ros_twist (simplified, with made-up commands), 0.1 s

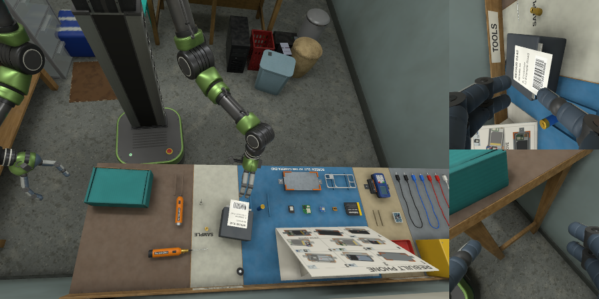R 523 -252 69, 54 44 -72, 73 -67 13, 95, tips 0 -57 145, 12 56 147, -12 55 147. L 652 454 137, 78 -24 -58, -55 18 -82, 28, tips 0 23 145, 12 -22 147, -12 -22 147. Base. Camera 819 251 958, -38 17 -91, 15 98 12

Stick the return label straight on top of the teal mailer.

right_twist: {linear: {x: 0.000, y: 0.000, z: 0.000}, angular: {x: 0.00, y: 0.00, z: 0.00}}
right_gripper: {position: 0.095}
right_thumb: {thumb_x: 0.000, thumb_y: 0.000, thumb_z: 0.000}
right_index: {index_x: 0.000, index_y: 0.000, index_z: 0.000}
right_middle: {middle_x: 0.000, middle_y: 0.000, middle_z: 0.000}
left_twist: {linear: {x: 0.009, y: -0.006, z: -0.045}, angular: {x: 0.00, y: 0.00, z: 0.00}}
left_gripper: {position: 0.028}
left_thumb: {thumb_x: 0.000, thumb_y: 0.000, thumb_z: 0.000}
left_index: {index_x: 0.000, index_y: 0.000, index_z: 0.000}
left_middle: {middle_x: 0.000, middle_y: 0.000, middle_z: 0.000}
cmd_vel: {linear: {x: 0.000, y: 0.000}, angular: {z: 0.00}}
